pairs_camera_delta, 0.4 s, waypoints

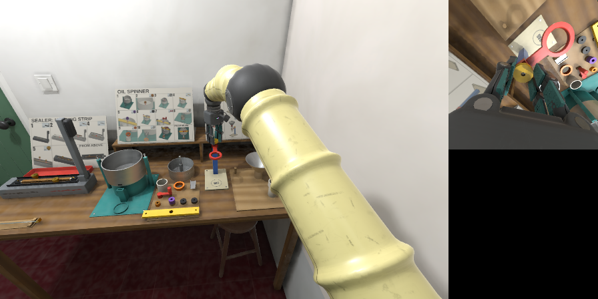R -48 -55 939, 0 85 53, -78 33 -53, 34. Camera 666, 0 -85 -52

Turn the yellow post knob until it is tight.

position x=+0 y=+2 z=+2 grip=+12
